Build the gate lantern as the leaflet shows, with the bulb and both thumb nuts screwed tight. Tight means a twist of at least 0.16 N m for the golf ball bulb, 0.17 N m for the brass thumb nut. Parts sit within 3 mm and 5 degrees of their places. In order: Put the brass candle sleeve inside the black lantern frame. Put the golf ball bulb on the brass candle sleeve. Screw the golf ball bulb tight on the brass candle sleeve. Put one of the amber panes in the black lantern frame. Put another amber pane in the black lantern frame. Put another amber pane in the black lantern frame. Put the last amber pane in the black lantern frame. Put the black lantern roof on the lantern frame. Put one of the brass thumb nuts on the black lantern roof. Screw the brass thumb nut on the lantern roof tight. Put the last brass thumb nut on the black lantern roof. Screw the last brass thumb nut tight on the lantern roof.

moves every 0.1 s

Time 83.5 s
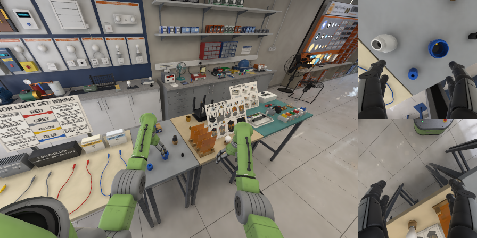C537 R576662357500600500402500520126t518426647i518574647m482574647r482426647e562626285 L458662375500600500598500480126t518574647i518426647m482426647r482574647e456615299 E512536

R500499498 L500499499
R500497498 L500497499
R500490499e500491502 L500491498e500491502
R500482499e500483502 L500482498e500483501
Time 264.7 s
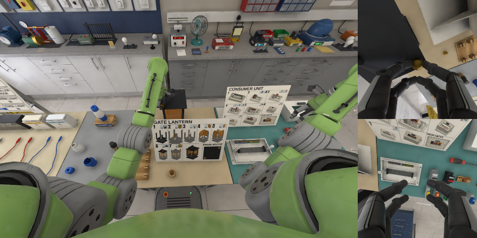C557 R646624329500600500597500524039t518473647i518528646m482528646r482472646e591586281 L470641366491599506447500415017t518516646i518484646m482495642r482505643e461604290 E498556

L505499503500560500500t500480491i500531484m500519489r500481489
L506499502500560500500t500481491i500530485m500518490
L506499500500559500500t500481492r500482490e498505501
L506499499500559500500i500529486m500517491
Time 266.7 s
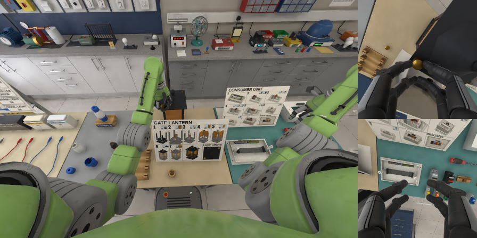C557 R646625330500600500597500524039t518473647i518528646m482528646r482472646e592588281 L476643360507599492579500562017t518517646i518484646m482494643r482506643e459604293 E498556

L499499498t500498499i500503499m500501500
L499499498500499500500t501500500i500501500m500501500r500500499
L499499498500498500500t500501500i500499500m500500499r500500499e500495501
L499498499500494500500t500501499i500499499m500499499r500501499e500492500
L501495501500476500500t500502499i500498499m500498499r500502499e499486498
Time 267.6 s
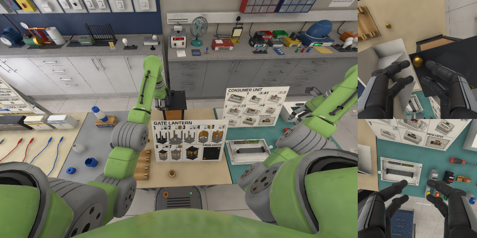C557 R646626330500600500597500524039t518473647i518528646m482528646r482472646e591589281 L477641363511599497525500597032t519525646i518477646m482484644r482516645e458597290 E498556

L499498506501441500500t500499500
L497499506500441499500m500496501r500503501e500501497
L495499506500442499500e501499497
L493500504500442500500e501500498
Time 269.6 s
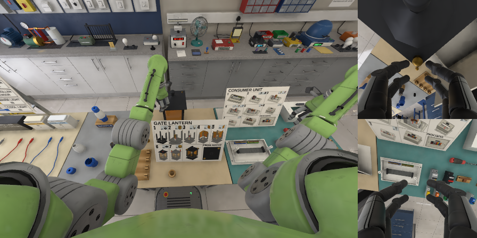C557 R646626330500600500597500524039t518473647i518528646m482528646r482472646e591589281 L471641360493599491580500440032t519524646i518476647m482476647r482525647e460593291 E498556

L506509495500445500500e498503501
L504505497501465500500
L501502497500486500500
L499499498
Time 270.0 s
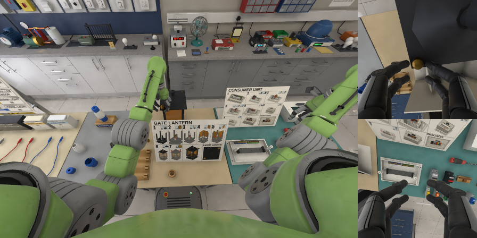C557 R646626330500600500597500524039t518473647i518528646m482528646r482472646e591588281 L473643359498599489599500488032t519524646i518476647m482476647r482525647e460594291 E498556

hold
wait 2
Lt500495500i500505500m500505500r500495500
L499499499t500489500i500511500m500511500r500489500
Lt500493498i500511497m500511497r500489497
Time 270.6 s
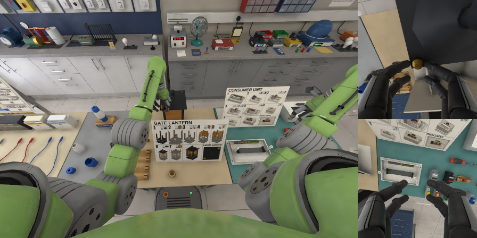C557 R646626330500600500597500524039t518473647i518528646m482528646r482472646e591588281 L473643359498599489599500488024t519520646i518480647m482479647r482521647e460594291 E498556

Lt500499500i500501500m500501500r500499500
Lt500501500i500499500m500502500r500498500
L499499499t500490497i500514495m500511496r500489496
Lt500477491i500531485m500529486r500471486
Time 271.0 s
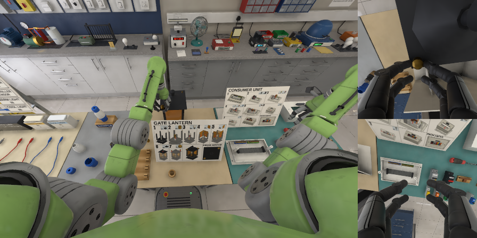C557 R646626330500600500597500524039t518473647i518528646m482528646r482472646e591588281 L473643359498599489599500488020t519518646i518482646m482486646r482514646e460593291 E498556

Lt500468482i500544472m500540473r500460473
Lt500470483i500542473m500530480r500470480
Lt500472485i500539476m500527483r500473483
L497499500501513500500t499474487i500537479m500524486r500476486
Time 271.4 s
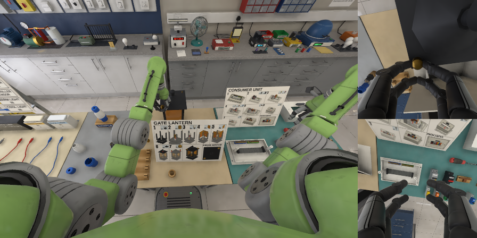C557 R646626330500600500597500524039t518473647i518528646m482528646r482472646e591588281 L473644359498599489599500488016t519516646i518484646m482495642r482505641e460593291 E498556

L494499501501535500500t499476488i500535481m500522487r500478487
L492499502501552500500t500477489i500534482m500521488r500479488
L492499503500558500500i500533483m500520488r500480488e502510501
L493499505500559500500t500478490i500532484m500519489r500481489e502506500
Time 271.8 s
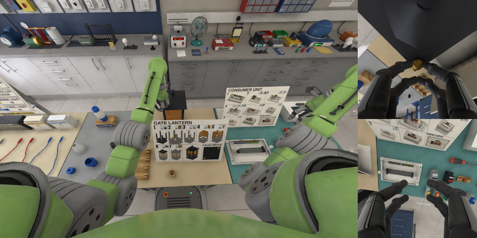C557 R646626330500600500597500524039t518473647i518528646m482528646r482472646e591588281 L470644361492599493573501432016t518516646i518484646m482495642r482505642e460597291 E498556

L495499506500559500500i500531484m500519490r500481490e502503498
L497499506500559500500t500479490i500530485m500518490r500482490e501505497
L498499506500559500500m500517491r500483491
L500499506501559500500t500480491i500529486
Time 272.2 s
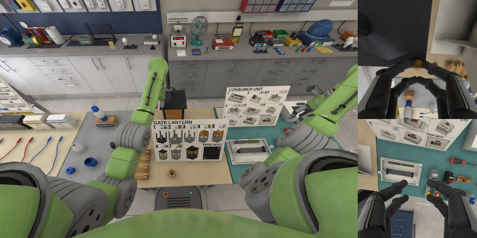C557 R646625330500600500597500524039t518473647i518528646m482528646r482472646e592587281 L469642364489599501498500400016t518516646i518484646m482495642r482505642e461599290 E498556

L502499506501560500500i500528486m500516491r500484491
L503499505500559500500i500528487m500516492r500484492
L504499504500559501500
L505499503501559501500t500481492i500527487m500515492r500485492
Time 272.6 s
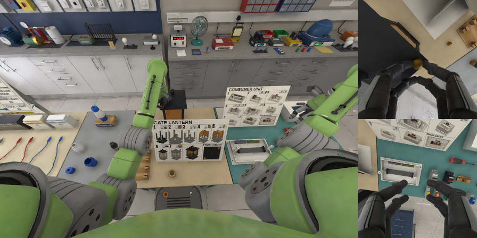C557 R646625330500600500597500524039t518473647i518528646m482528646r482472646e592587281 L471642367493599509423501436016t518516646i518484646m482495643r482505643e460606290 E498556

L506499501500559500500
L507499500500559500500t500482492m500514492r500486492
L507499499500560500500i499526488m500514493r500486493
L506499496500559500500t501483492i499525488m500513493r500487493e498500503
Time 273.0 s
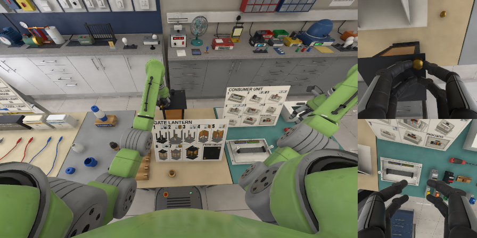C557 R646625329500600500597500524039t518473647i518528646m482528646r482472646e592587281 L474642368502599512401500515017t518516646i518484646m482495643r482505643e460610291 E498556

L506499495500559500500e498496503
L505499494500559500500t500483493i499524489m500512494r500488494e498492501
L504499492500559500500i499524489e498488501
L502499491500559500500i499525489e499486501
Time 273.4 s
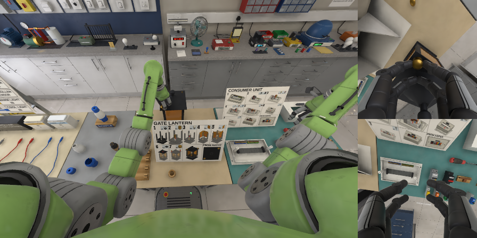C557 R646626329500600500597500524039t518473647i518528646m482528646r482472646e591589281 L477644366509599507437500578017t519516646i518484646m482495643r482505643e459609291 E498556

L500499491501559500500i499524489e499485501
L499499491501559500500e500482501
L497499491500559500500t500484493i499523489e501482502
L496499491500559501500i499523490m500511494r500489494e502489505
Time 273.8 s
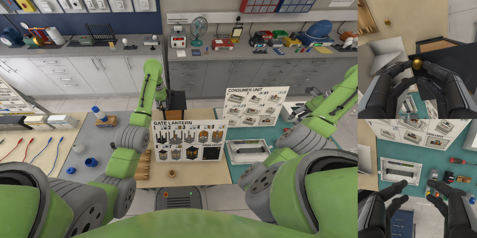C557 R646626330500600500597500524039t518473647i518528646m482528646r482472646e591589281 L477644363511599497527500596017t518516646i518484646m482495643r482506643e458603291 E498556

L494499492500559501500e502497506
L495499494500546500500e502501506
L496499496500524500500e501501504
Le501500502
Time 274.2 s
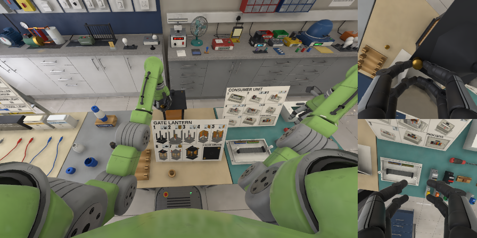C557 R646625330499600500597500524039t518473647i518528646m482528646r482472646e591588281 L476643360507599491579500562017t518516646i518484646m482495643r482506643e459601292 E498556

Li499523490r500489495
Li499523490
Lt500492497i499512496m500506498r500494498
Lt500499500i500501500m500501500r500499500
L499499499500498500500t500501500i500499500m500499500r500501500
Lt500501500i500498500m500499500r500501500
